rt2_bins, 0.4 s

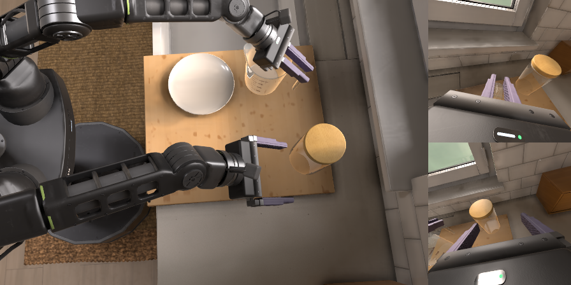R 738 -148 249, 78 1 -62, 1 -100 0, 110. L 831 111 194, 72 -36 -59, -45 -89 0, 22. Camera 580 -261 1021, 1 24 -97, 100 -6 0

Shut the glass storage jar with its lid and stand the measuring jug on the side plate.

0 128 128 128 128 128 128 0 80 129 127 128 128 121 255
